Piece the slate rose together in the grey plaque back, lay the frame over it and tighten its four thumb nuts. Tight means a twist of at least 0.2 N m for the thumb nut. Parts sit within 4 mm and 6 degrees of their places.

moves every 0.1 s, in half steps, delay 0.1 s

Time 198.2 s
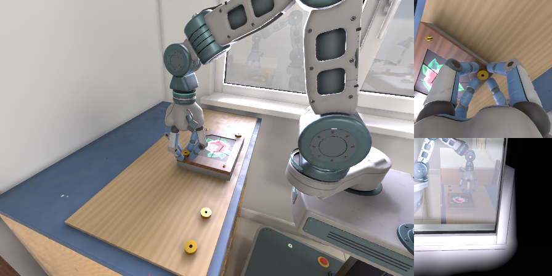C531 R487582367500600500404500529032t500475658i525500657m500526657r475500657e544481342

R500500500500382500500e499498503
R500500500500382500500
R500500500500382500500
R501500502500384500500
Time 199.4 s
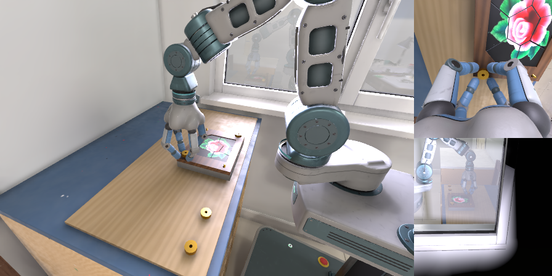C531 R487582367500600500558500419032t500475658i525500657m500526657r474500657e545479348

hold
hold
hold
R500500500500502500500t500506500i495500500m500495500r504500500
R500500500500504500500
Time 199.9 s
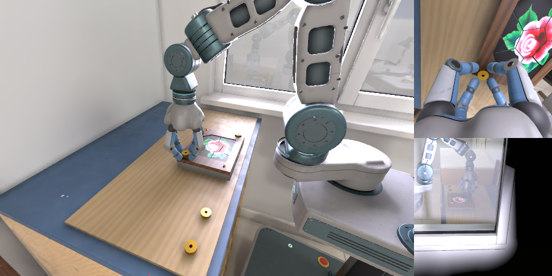C531 R487582368500600500573500432032t500475658i525500657m500525657r475500657e546479349

R500500500500504500500t500505499i495500500m500495500r504500500
R500500500500512500500t500501499i496500500m500496500r504500500
R500500500500550500500t500504498i496500498m500496498r503500498
R500500500500592500500t500507497i492500496m500492496r507500496
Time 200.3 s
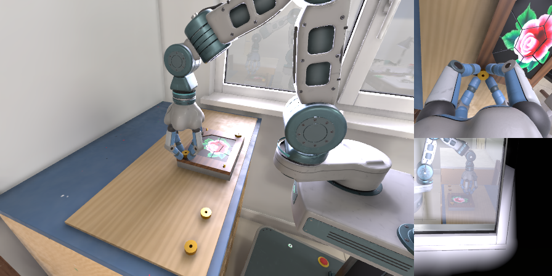C531 R487582368500600500567500426023t500479657i521500658m500521658r479500657e546479349

R500500500500614500500i491500495r507500496e495504480
R499500498500618500500t500507497i491500495m500491495r508500496
R499500498500618500500i490500495m500490495
R500500500500616500500t500508497i489500495m500490495r508500496
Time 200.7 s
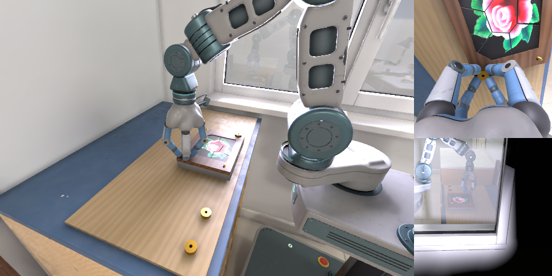C531 R487583368500600500492500400020t500481657i520500657m500520657r480500656e545480345

R499498498500616500500
R499498498500618500500t500507497
R499500498500618500500
R499500498500618500500
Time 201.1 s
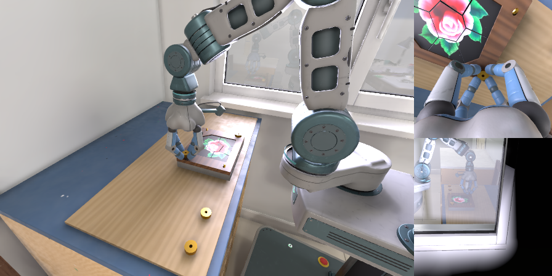C531 R488583368500600500419500441020t500481657i520500657m500520657r480500656e544480343

R499498498500618500500
R500498500500616500500
R498500501500616500500
R498500501500618500500
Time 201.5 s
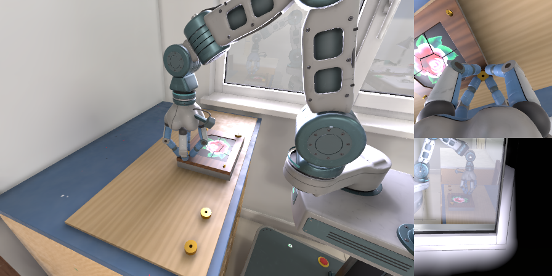C531 R488583367501600500403501523020t500481657i519500657m500520657r480500656e544481342

R500498500501618502500e498506486
R500500500501618502500
R500500500501618502500
R498500501500618500500
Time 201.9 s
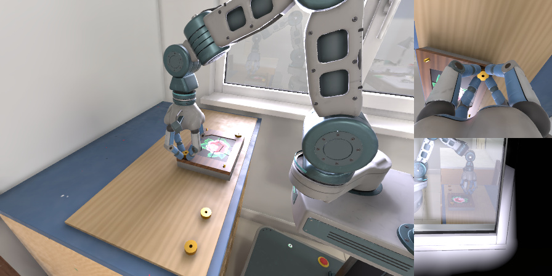C531 R488583367500600500454500589020t500481657i519500657m500520657r480500656e543482339

R500498500500618500500
R500498500500618500500
R500500500500616500500
R500500500500616500500
